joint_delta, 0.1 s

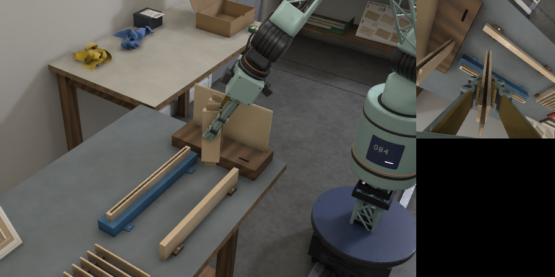R joints 24 30 106 -36 29 68, 749 -427 218, 18 -39 -90, 89 45 -2, 17. Torso joints 67. Base. Camera 1771 169 1037, -70 -41 -58, -54 84 5

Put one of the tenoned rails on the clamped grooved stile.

R515519462562462344483 B500500500
